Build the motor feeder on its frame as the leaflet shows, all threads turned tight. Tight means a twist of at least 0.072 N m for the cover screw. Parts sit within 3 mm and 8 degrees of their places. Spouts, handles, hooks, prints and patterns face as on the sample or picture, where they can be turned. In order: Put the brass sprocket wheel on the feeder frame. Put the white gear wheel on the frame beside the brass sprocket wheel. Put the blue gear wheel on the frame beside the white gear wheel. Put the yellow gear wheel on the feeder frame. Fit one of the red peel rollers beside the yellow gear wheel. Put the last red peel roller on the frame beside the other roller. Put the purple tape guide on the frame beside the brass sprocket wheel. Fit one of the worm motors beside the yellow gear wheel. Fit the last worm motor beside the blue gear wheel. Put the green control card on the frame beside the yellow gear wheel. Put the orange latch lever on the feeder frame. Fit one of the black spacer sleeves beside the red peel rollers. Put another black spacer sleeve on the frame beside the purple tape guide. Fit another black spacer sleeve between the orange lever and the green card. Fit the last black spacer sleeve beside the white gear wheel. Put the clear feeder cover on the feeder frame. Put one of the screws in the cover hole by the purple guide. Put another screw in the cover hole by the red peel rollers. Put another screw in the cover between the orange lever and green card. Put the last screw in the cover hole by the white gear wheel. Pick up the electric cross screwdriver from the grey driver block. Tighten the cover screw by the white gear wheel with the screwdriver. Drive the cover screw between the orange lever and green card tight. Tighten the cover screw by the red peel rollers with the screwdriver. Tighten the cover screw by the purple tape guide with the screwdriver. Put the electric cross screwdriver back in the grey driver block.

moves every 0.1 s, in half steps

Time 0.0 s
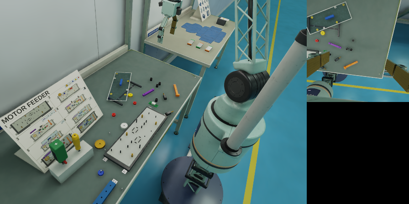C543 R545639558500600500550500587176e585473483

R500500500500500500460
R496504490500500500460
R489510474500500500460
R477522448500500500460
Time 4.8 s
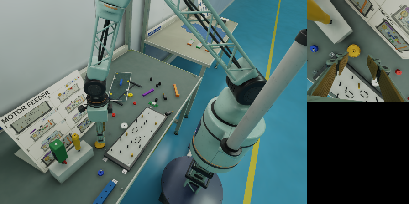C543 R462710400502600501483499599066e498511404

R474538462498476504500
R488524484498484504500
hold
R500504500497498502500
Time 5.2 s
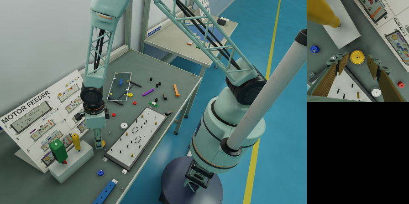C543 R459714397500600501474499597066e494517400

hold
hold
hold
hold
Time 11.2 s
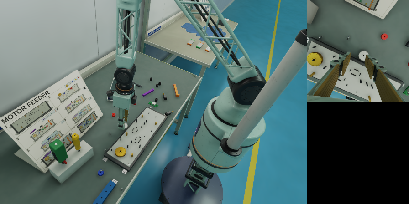C543 R488709425500600500518500598052e501507424

R499530548
R501526521500504500500
R502516503
R500508500
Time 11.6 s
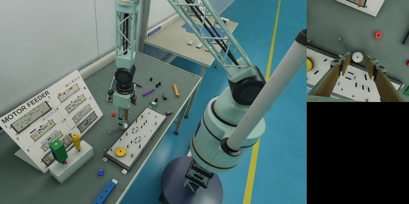C543 R488714432500600500525500597052e498512430

hold
hold
hold
R500514500
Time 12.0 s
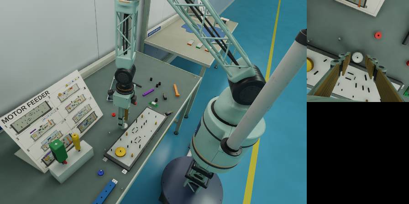C543 R488714432500600500525500597052e498512430

R500526500
R497530499
R500524500
R500516500
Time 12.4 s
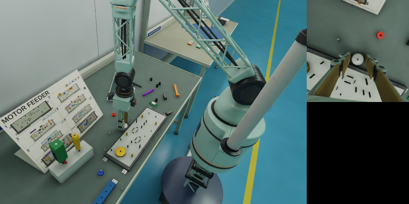C543 R488720432500600500524500597052e494517431

R500510500
hold
hold
hold
R500500500500502500484
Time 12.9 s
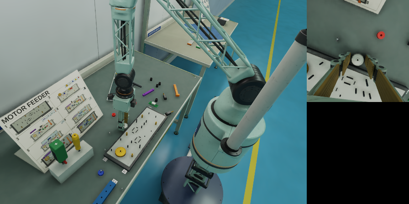C543 R488720432500600500525500597052e493518431

hold
R500500500500500500500
hold
hold
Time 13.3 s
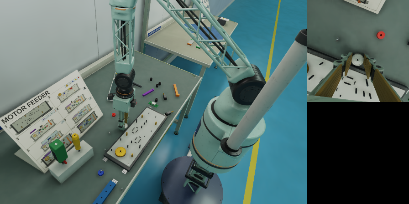C543 R488720432500600500525500597040e493518431

hold
hold
R500500500500500500495
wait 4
R502482499
R501462494
R505440478500496500500
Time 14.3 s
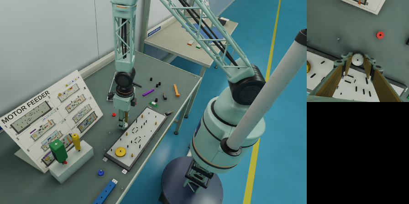C543 R488717431499600500525500597039e496514430

R507434462500488500500
R510446451500476500500
R512466448499466498500
R514486439501462497500
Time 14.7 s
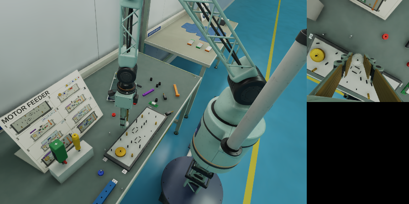C543 R490706423499600500510500599039e504504422

R517492428501460497500
R519498420500460500500
R521502416500462500500
R524508414500462500500
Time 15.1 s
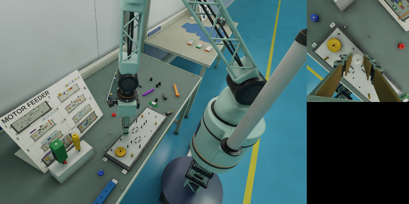C543 R493704407500600500482500598039e505502407

R525514416500462500500
R523520434500462500500
R517522456500464500500
R512520481500474500500
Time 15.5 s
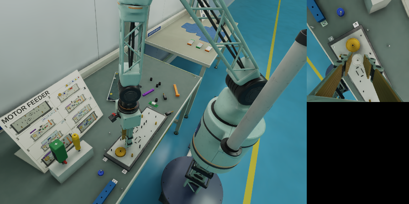C543 R496706393500600500456500590039e505504394

R507516493500482500500
R503508501
hold
R500502500
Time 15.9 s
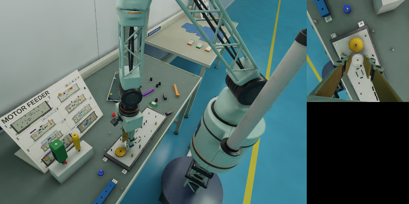C543 R497708392500600500449500586039e504506393

hold
hold
hold
R500506500
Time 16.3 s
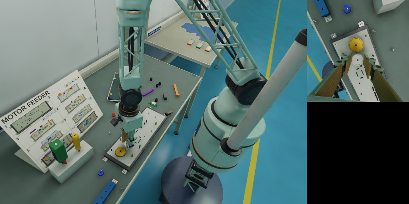C543 R497709392500600500449500586039e503506393

R500512500
R500514500
R500514500
R500520500
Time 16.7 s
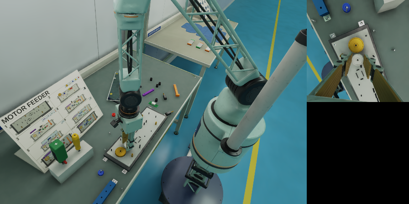C543 R497711392500600500450500586039e501509393

R500524500
R500520500
R500516500500500500510
R500516500502500499506
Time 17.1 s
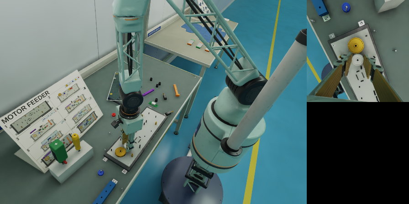C543 R497713392499600498450501587040e500510393

R500516500
hold
hold
hold
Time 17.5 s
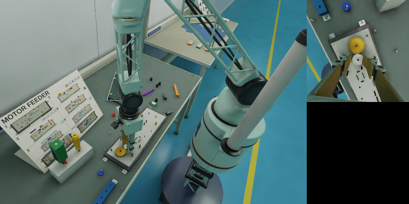C543 R497714391500600499449501586044e499511393

hold
hold
R498492501
R493474497503500501490
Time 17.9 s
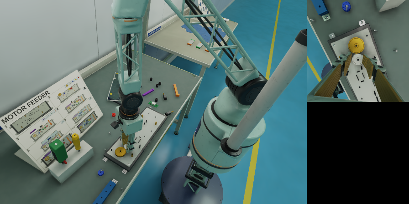C543 R497713392500600499450501586044e499511393

R476462473503502501476
R454462441503506501500
R437480421500510500500
R430498414500512500500
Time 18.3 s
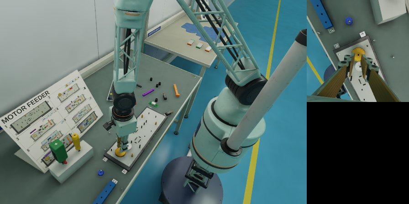C543 R489707382500600500453500588022e506505386

R426510412500510500500
R428512411498510501500
R433514419498510501500
R442518430498510504500
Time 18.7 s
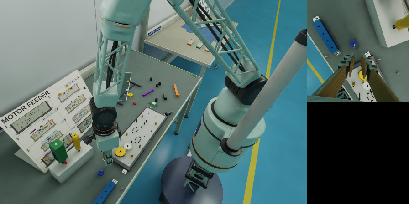C543 R474709365501600501460499591022e504511374

R463522452
R482522478
R494516494
R497510499497500502500
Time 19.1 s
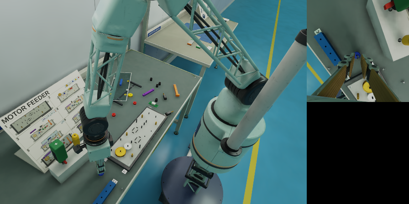C543 R469713358500600501462499592022e502516369

R501502502
hold
hold
hold
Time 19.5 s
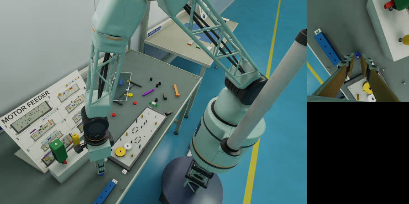C543 R469713358500600500462500592022e501516370

R500508500500496500495
R500514500500494500500
R500522500
R500522500500498500500
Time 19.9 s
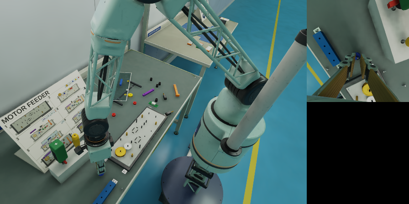C543 R469716358500600500459500591017e500518369

R500516500
R500510500
hold
R498500501500500500490
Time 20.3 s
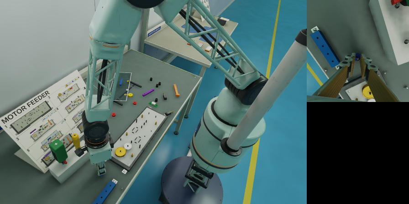C543 R469718358500600500459500591017e498520369

hold
R500500500
hold
hold
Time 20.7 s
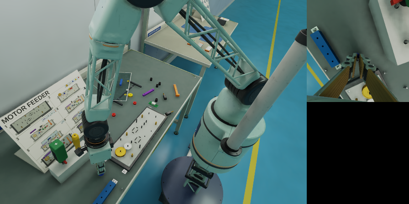C543 R469718358500600500459500591008e498520369

hold
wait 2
R503498501500494500500
R508494505500484500500
R515492509500474500500
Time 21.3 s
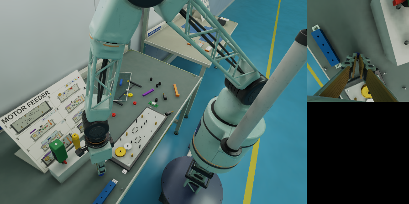C543 R469718358500600500456500590008e499519369

R523494514500466500500
R529496517500462500500
R530498519500460500500
R527502516500460500500
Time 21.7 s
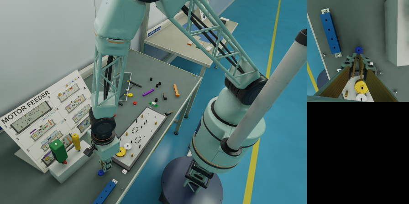C543 R474717361499600500436500577008e500517371

R520508513501462497500
R515512509501464497500
R509514506502466499500
R506512501500474500500
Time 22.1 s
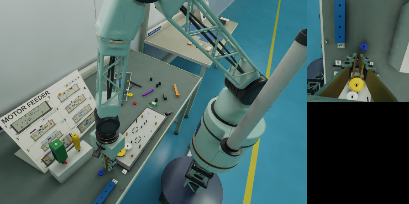C543 R478719364500600500416500554008e499518371

R502510499500482500500
hold
R500504500500496500500
R500504500
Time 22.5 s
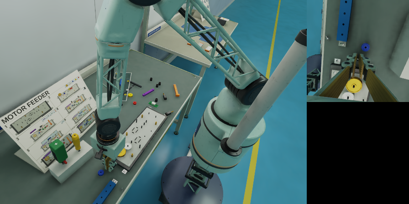C543 R478720364500600500412500547008e498519371

R500506500500500500509
R500506500
hold
hold
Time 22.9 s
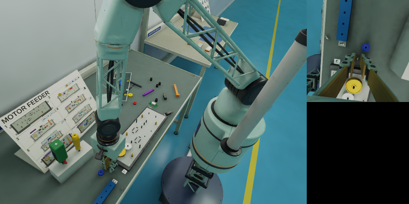C543 R479721364500600500412500547017e498520371

hold
hold
R500486500
R496468498500500500521
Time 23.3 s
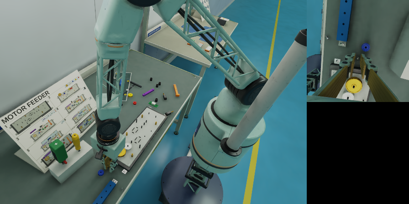C543 R478719364500600500412500547017e498519371

R484446489
R470440479500502500500
R457464468500504500500
R456500466
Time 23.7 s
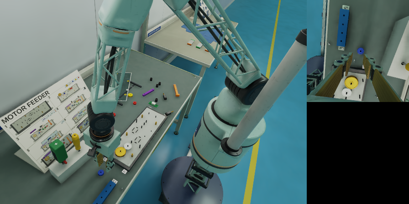C543 R472710359499600500412500548038e504512371

R466524476500504500500
R486522490500502500500
R499514498
hold
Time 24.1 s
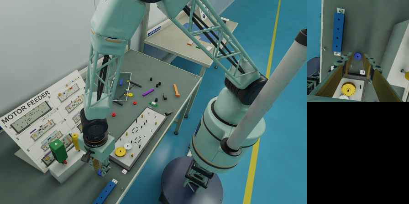C543 R469714357500600500413500549038e501517369

hold
hold
hold
R500510500
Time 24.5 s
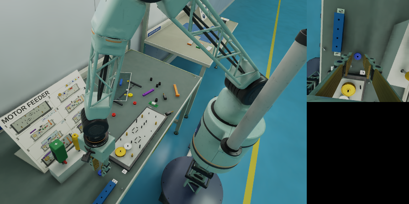C543 R469714357500600500413500549038e501517369

R500520500
R500526500
R500520500
R500514500
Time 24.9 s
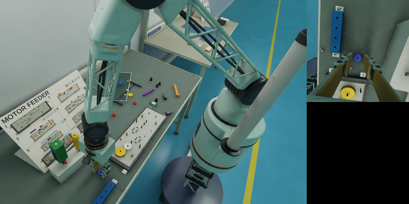C543 R469719357500600500413500549038e499520368

R500508500
hold
hold
R500500500500500500483
hold
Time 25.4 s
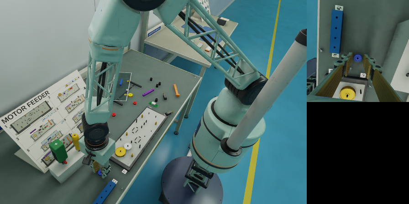C543 R469720357500600500413500549038e498521368

hold
hold
hold
hold
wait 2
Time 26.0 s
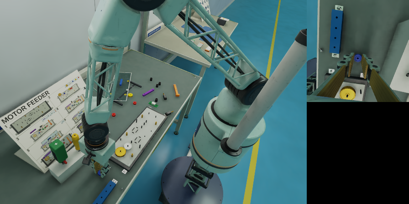C543 R469720357500600500413500549025e498521368

R501482502
R505464508
R522444528
R539440551
